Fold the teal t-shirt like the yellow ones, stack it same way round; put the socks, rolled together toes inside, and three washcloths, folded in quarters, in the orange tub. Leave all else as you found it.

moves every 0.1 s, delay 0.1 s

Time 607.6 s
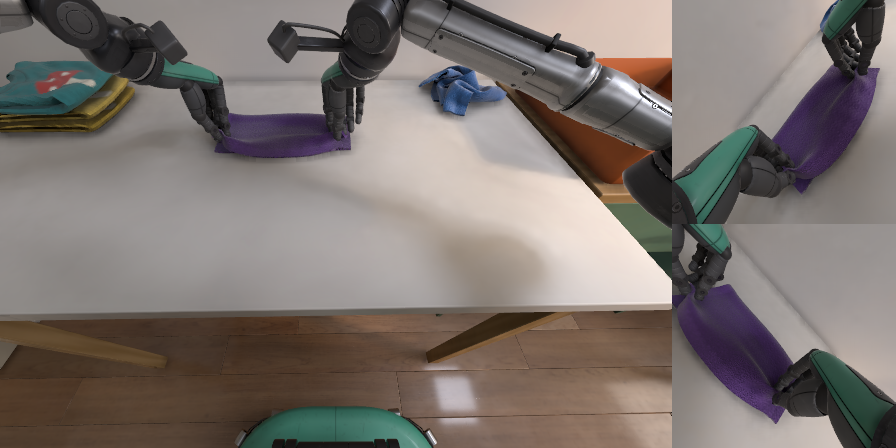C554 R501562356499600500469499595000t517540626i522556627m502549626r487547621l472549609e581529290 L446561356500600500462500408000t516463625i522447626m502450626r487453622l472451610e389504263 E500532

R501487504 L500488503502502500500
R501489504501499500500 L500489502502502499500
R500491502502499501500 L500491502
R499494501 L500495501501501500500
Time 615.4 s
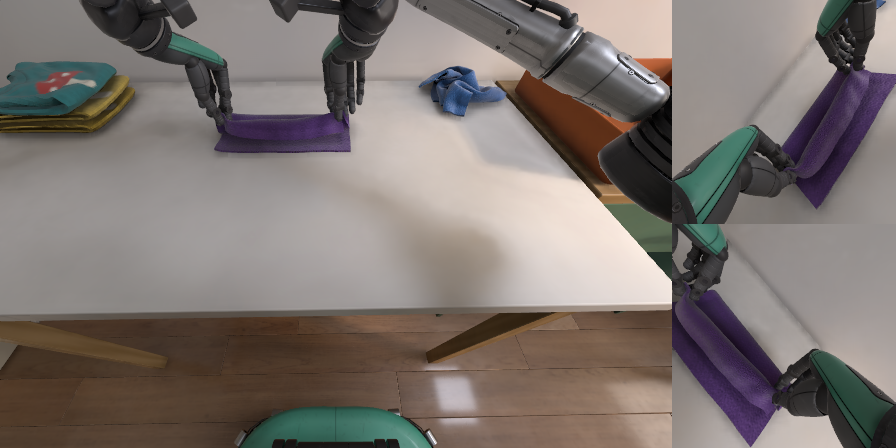C554 R501556365501600495469505595000t518540626i522557627m502547626r487547621l472549609e573525292 L447556363498600495462495408000t517463625i523447626m507449627r487453622l472451610e396502270 E500532

R499484516507499502500 L501480517507500498500
R499486520507499502500 L501481521507500498500
R500487522506499502500 L501482524506500497500
R499492523506499502500i497476489 L501489525505500497500
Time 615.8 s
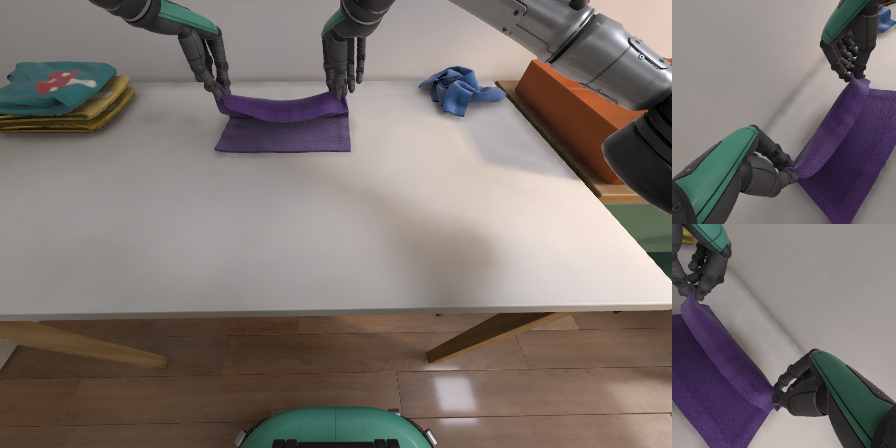C554 R501550371499600504468496595000t518541626i522557627m502547626r487547621l472549609e572523293 L448548369501600504462504408000t517463625i523447626m507449627r487453622l472451610e397501271 E500532

R499497524506499502500 L500496525505499498500
R499501523505499502500 L500501524505499499500
R500503521504499502500 L500503523505500499500
R499505519504499501500 L500506520504500499500
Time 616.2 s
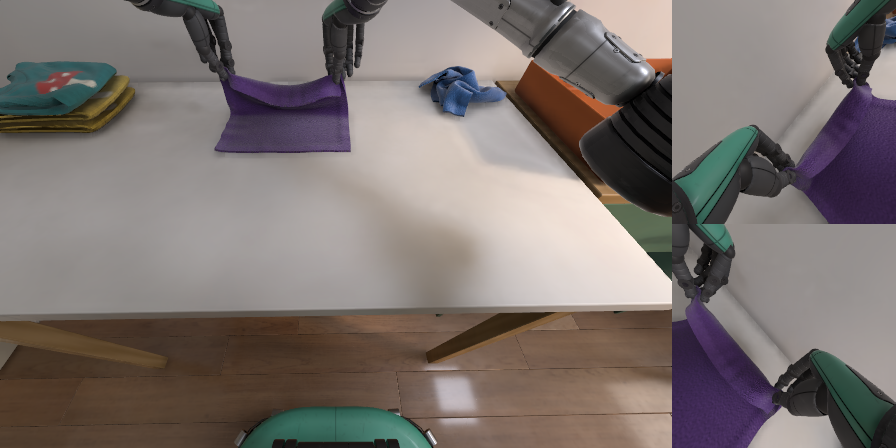C554 R500548383496599512467487594000t518541626i522558627m502547626r487547621l472549609e567523294 L448545381505599512463513408000t517462625i523447627m507449627r487453622l472451610e403503276 E500532

R499506516503499501500 L500507516503500499500
R499504509502500501500 L500504509502500499500
hold
hold
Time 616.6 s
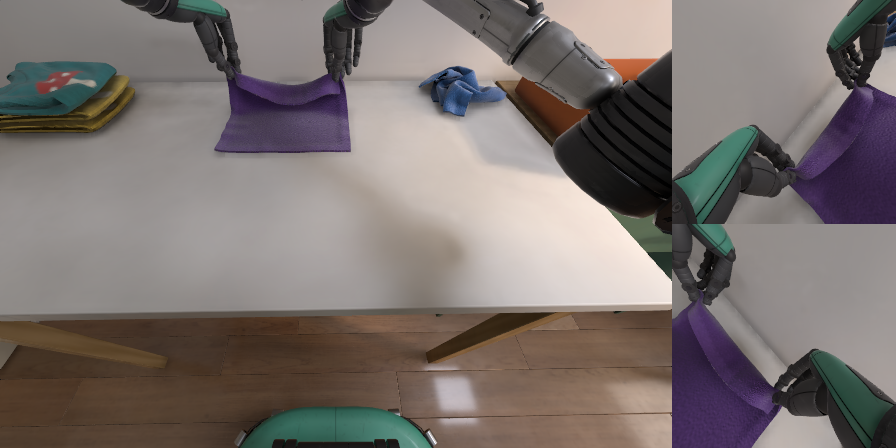C554 R500550390494599516466483593000t518541626i522558627m502547625r487547621l472549609e563525294 L448547388506599515462517409000t517462625i523447627m507449627r487453622l472451610e406506280 E500532

hold
hold
R500499494498500499500 L500498494498500501500
R500497488495499498500 L500496488496501502500
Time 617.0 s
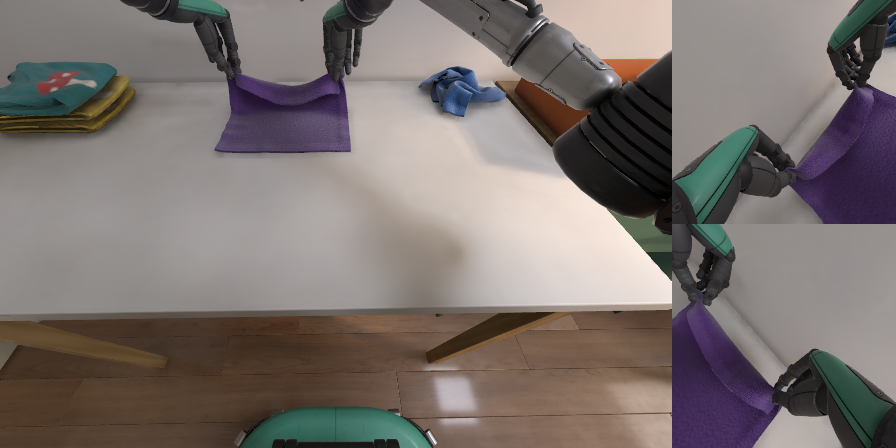C554 R500550390494598516467482593000t518541626i522558627m502547625r487547621l472549609e563525294 L448547389506599516462517409000t517462625i523447627m507449627r487453622l472451610e406506280 E500532

R499496483494499497500e502492500 L501496483494502503500
R498498481493499497500 L502497480493502503500
R499500481491499497500 L502499480491502503500
R499500482490499496500 L502501480490502504500
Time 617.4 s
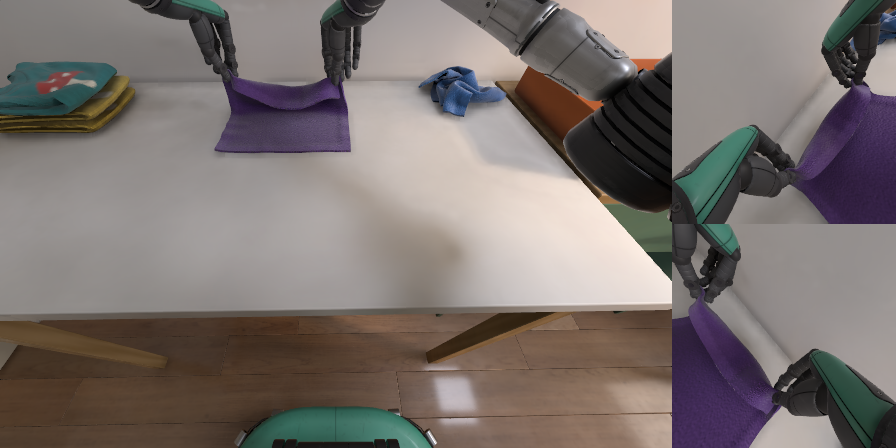C554 R500550384497599510465490593000t518541626i522558627m502547625r487547621l472549609e564523294 L448546383503600509460510409000t517462625i523447627m507449627r487453622l472451610e405503278 E500532

R498503483490499496500 L502505480490502504500
R498506483490499496500 L502507482491502504500
R498507486491499497500 L502509485492502504500
R499506489493499498500 L502509488493502503500
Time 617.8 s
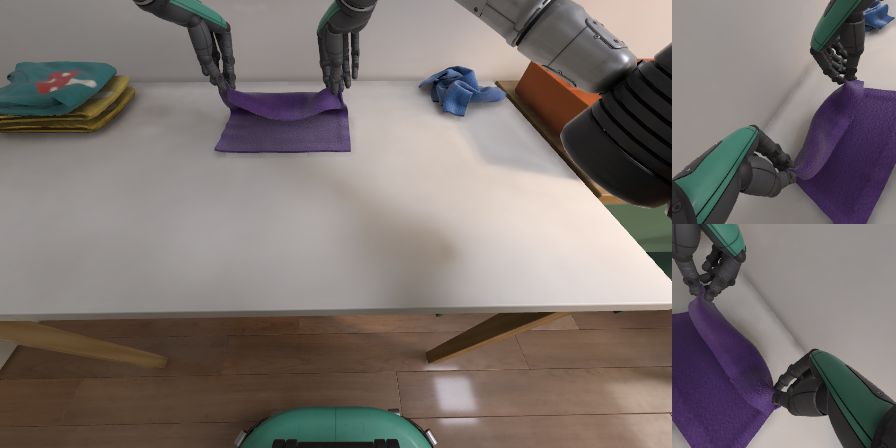C554 R499551375503600494464507593000t518541626i522557627m502546625r487547621l472549609e562521294 L449548373497600494458494410000t517463625i522447626m507449627r487453622l472451610e405501278 E500532

R500503494 L501505493496501502500
R500501497499500499500
R500499499 L500499499
hold
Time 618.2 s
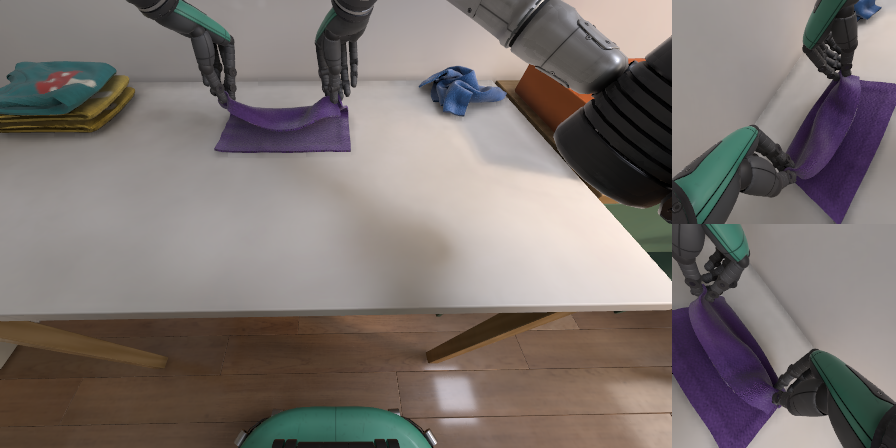C554 R499553372505599488463513592000t518541626i522557627m502546625r487547621l472549609e561522294 L449550370494599488457486411000t517463625i522447626m507449627r487453622l472451610e405501278 E500532

hold
hold
R499501496499500500500 L501501495499500500500
R499503491498500499500 L501504491498500501500
R500504489498500499500 L501505488498500501500
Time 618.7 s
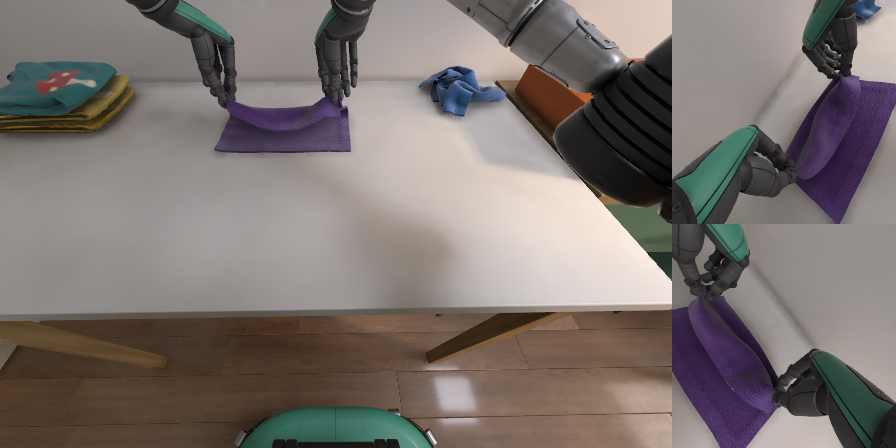C554 R499553371505599487463514592000t518541626i522557627m502546625r487547621l472549609e561521294 L449551369494599487457486411000t517463625i522447626m507449627r487453622l472451610e405501277 E500532

R500505488498500499500 L500506488498500501500
R500506489497500499500 L500507488497500501500
R500506490497500499500 L500508489497501501500
R501506491497500499500 L500508490497501501500
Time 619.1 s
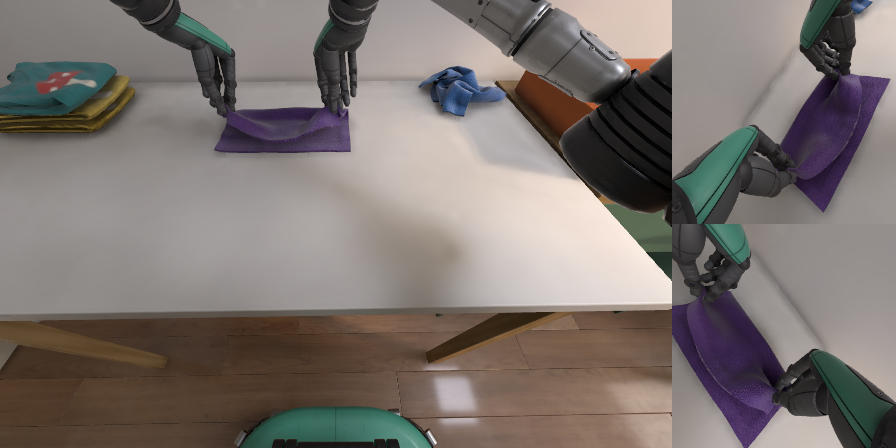C554 R499555367507598484463518591000t518541626i522557627m502546625r487547621l472549609e563523294 L449554364492598484457482411000t517463625i522447626m507449627r487453622l472451610e403501276 E500532

R501505492497500499500 L499508492498500501500
R500503496 L499505495
hold
R500500499 L501499499499500500500
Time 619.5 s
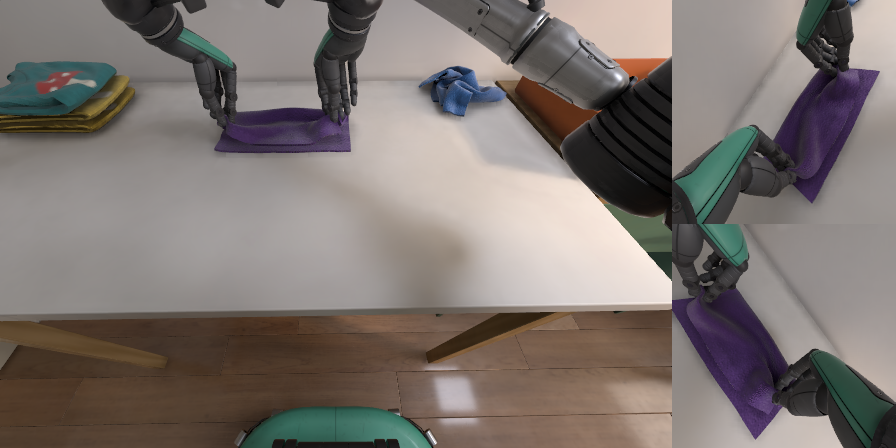C554 R499558364508598480464521591000t518541626i522557627m502546625r487547621l472549609e564524294 L449557361491598482457480412000t517463625i522447626m507449627r487453622l472451610e401501275 E500532

hold
hold
hold
R501501498502499501500 L498502498502500500500
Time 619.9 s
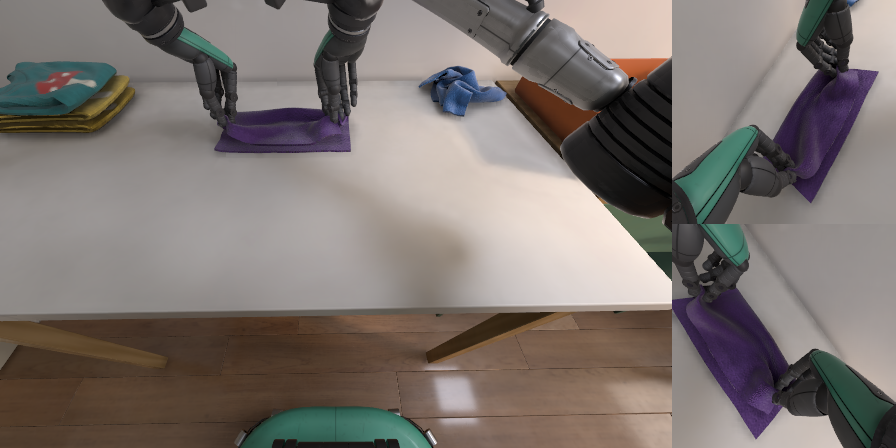C554 R499558363508598480464521591000t518541626i522557627m502546625r487547621l472549609e564524294 L449557360491598481457479412000t517463625i522447626m507449627r487453622l472451610e401501275 E500532

R502504497503498502500 L497505497503501499500
R504506497504497502500e516504498 L497507496504501498500
R505506497505497502500 L496508496505502498500
R505506497505497502500 L496507497505502497500
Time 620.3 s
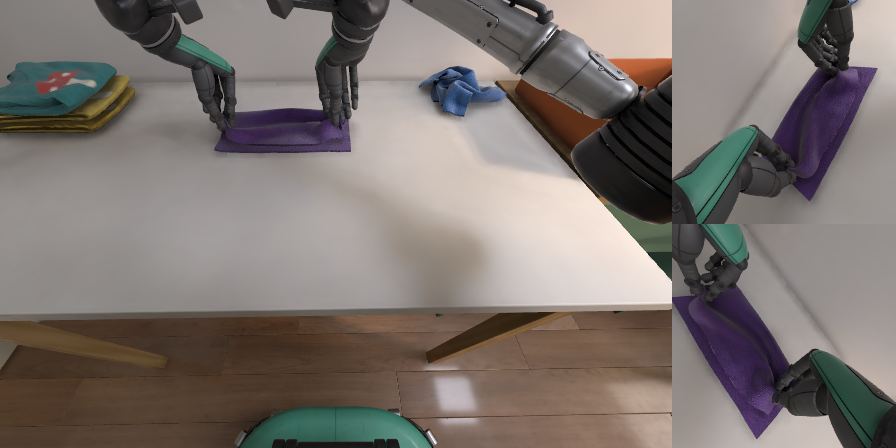C554 R500559363507599484461517590000t518541626i522557627m502546625r487547621l472549609e569526293 L448559359492599485456483412000t517463625i522447626m507449627r487453622l472451610e399502273 E500532

R504505498504497502500 L497505498504502497500
R503503499502498501500 L498503499
L499501499501500500500
hold
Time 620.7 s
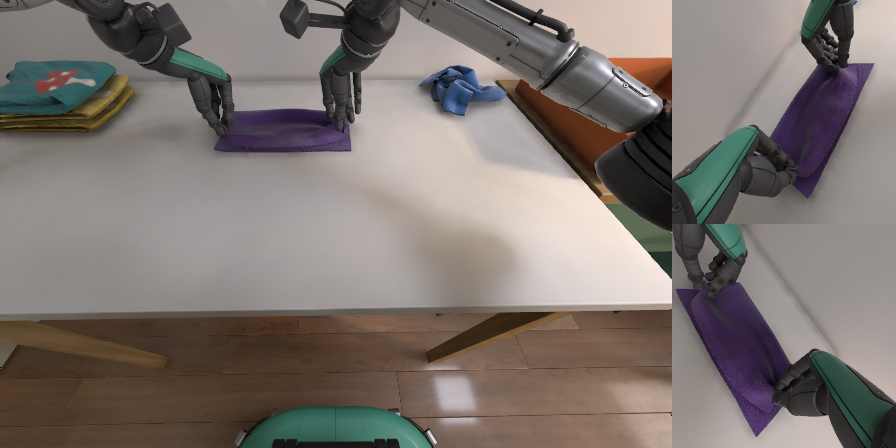C554 R501561362505599490457511590000t518541626i522558627m502546625r487547621l472549609e574528292 L447561359495599491453489412000t517463625i522447626m507449627r487453622l472451610e395504270 E500532

L500500500
R500500499 L500500500
Rt502537481i498477490m502493495 Lt503462481m498513493
R501500499t500524489i498486494m502500498r500507501l498506501 L499500499t501475488i498513494m498506495r500493501l499495500
R501500498t498499497i500504499m500514501r499513501l498515501 L499499498t499498497i499495499m497490498r499483502l498487501
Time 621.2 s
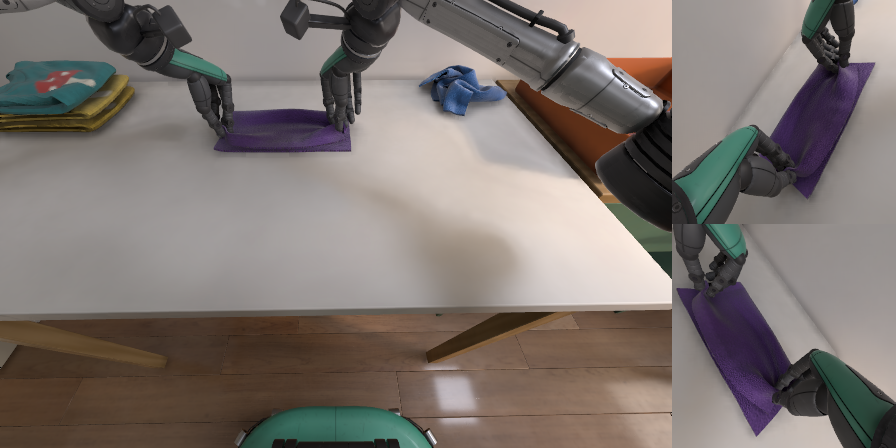C554 R501561362504599490457511590000t518541626i521558627m502546625r487547621l472549609e574528292 L447561359495599491453490412000t517463625i522447626m507449627r487453622l472451610e395504270 E500532

R502499497t498482500i502511499m501521501r500523502l500521500 L499499497t498514499i499484499m498479500r499478501l499481500
R502499497t497478499i501511498m501518500r500517500 L499499497t498516500i498483500m499483500r501486500l500485500
R501499497t498479500i500510498m502517499r501510499 L499499497t499517501i498485499m499488500r501493498
R501500497t499492500i500506498m502513499r501504499l501505499 L498499497t500506500i499494499m500497499r501496499l501494499
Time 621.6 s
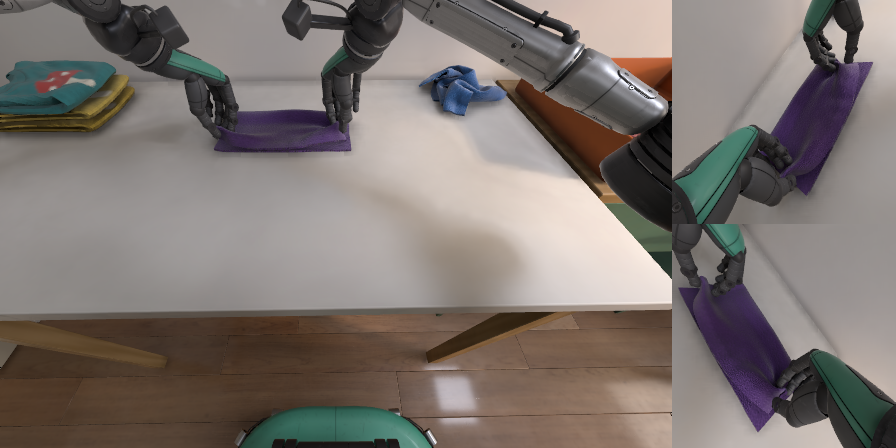C554 R502561361505599490457511590021t516530624i521568626m503564625r487567623l472568610e576528292 L446561358495599491453490412023t515472624i522434626m504432626r487433623l471434610e394504269 E500532

R501499497t500499500 L498499497i500500499
R501499497i500501500m501506500r500501500 L499499497t500498500
Ri500498501m499497501
Ri500497501m499494501
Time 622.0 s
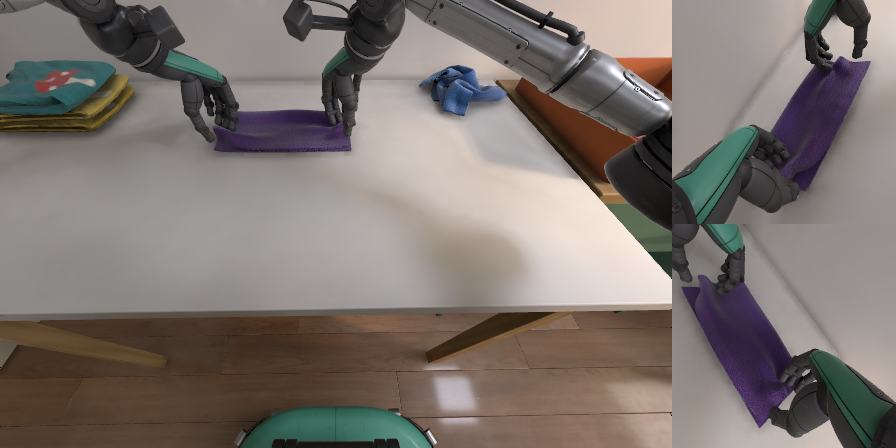C554 R503561360505599490457511590037t515522624i521573624m505577624r488571622l473573609e577528292 L446561357495599491453490412033t515478624i521429625m504429625r488429622l472428609e393504268 E500532

Ri500497501
hold
hold
hold
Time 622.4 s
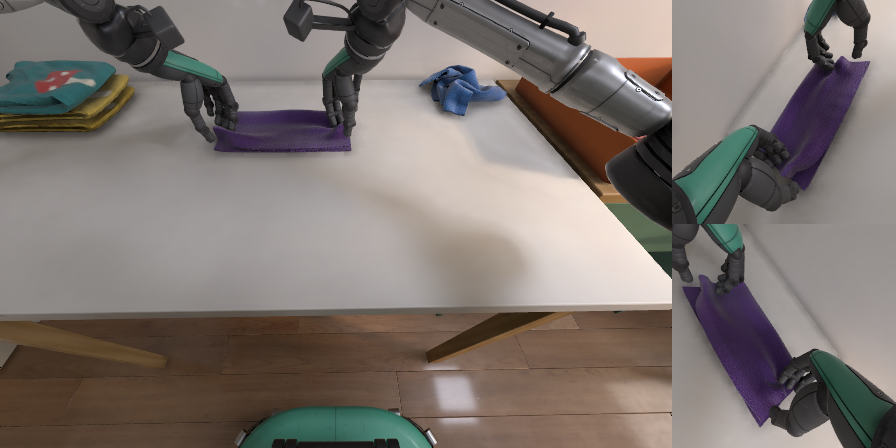C554 R503561360505599490457511590033t515523624i521570625m504571625r487571622l473573609e577528291 L446561357495599491453490412032t515477625i521430625m504429625r488429622l472428609e393504268 E500532

R500493498502498501500 L499493499502500499500
R500486497504496502500 L499486497504500498500
R500482497504493503500 L498482495504501497500
R498481497503490502500 L496481495504502497500
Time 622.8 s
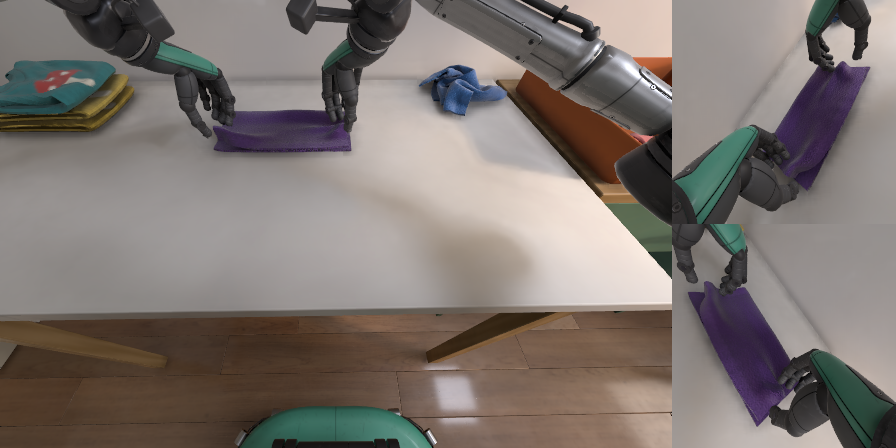C554 R503558359503600493454507589032t515523624i521570625m504571625r487571622l473573609e578528291 L446558356496600494453493412032t515477625i521430625m504429625r488429622l472428609e392503266 E500532

R495481499503488502500 L493481495504502497500
R492481500502486502500 L490482495504503498500
R490483501501486501500 L488483494504503498500
R488485501501487501500 L487485495504502498500
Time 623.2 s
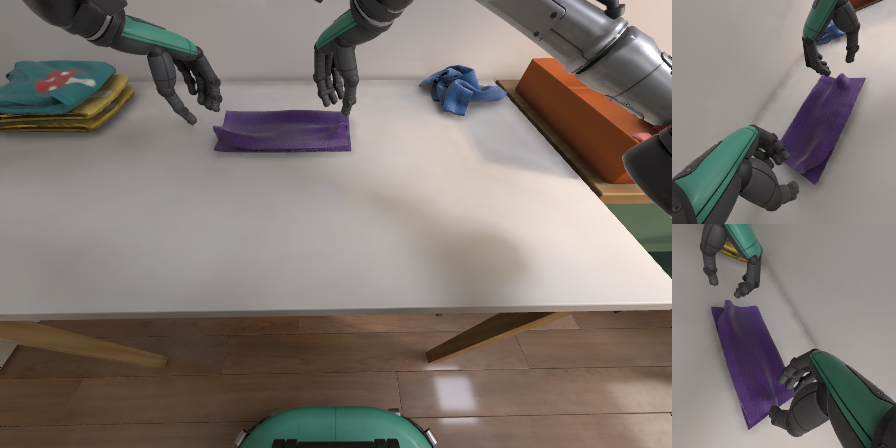C554 R500550359501600498437502578032t515523624i521570625m504571625r487571622l473573609e578527291 L442550354500600501449501414032t515477625i521430625m504429625r488429622l472428609e388504261 E500532

R488489502501489501500 L486489496504502498500
R489492502502491501500 L488492496503502498500
R494495501501495501500 L493495497
L498498499
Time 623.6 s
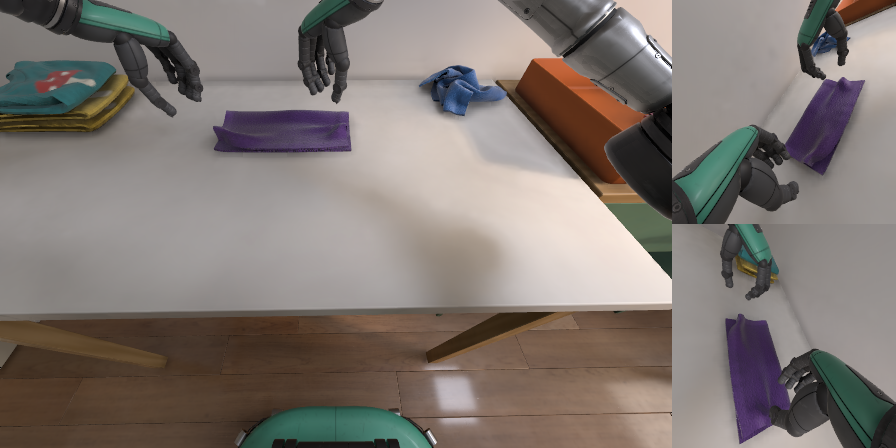C554 R496546360500600500427500568032t515523624i521570625m504571625r487571622l473573609e574525292 L437546353503600506447507415032t515477625i521430625m504429625r488429622l472428609e384506256 E500532

hold
hold
hold
B505501500
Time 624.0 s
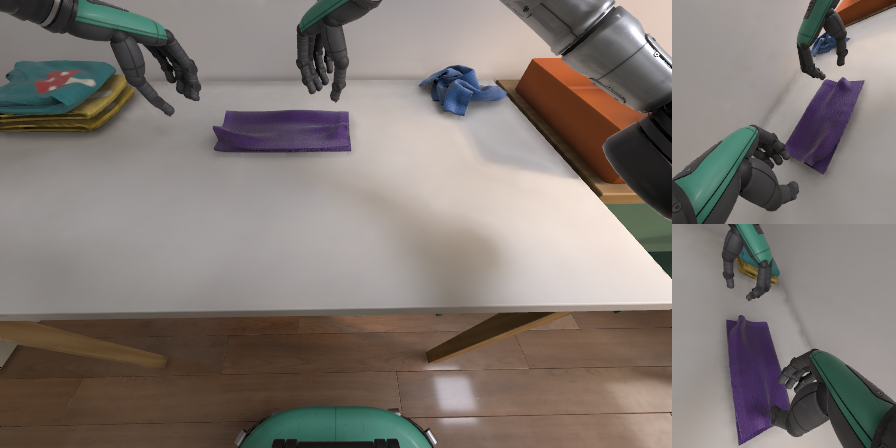C554 R495545360500600500426500567032t515523624i521570625m504571625r487571622l473573609e573525292 L437545353504600506447507415032t515477625i521430625m504429625r488429622l472428609e383506255 E500532

B512502500
B519503500
B522504500
B522504500
